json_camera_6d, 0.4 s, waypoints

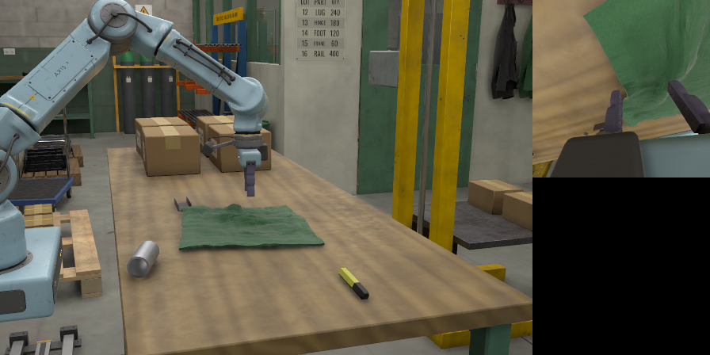R -40 19 1329, 1 99 16, 11 16 -98, 59. Base. Camera 369, 0 -98 -21
{"arm": {"position": [-0.040, 0.019, 1.329], "rotation": [0.994, -0.023, 0.107, 0.109, 0.161, -0.981], "gripper": 0.059}, "base": [0.000, 0.000, 0.000]}

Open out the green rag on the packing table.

{"arm": {"position": [0.012, 0.060, 1.333], "rotation": [0.997, -0.022, 0.080, 0.083, 0.216, -0.973], "gripper": 0.060}, "base": [0.000, 0.000, 0.000]}
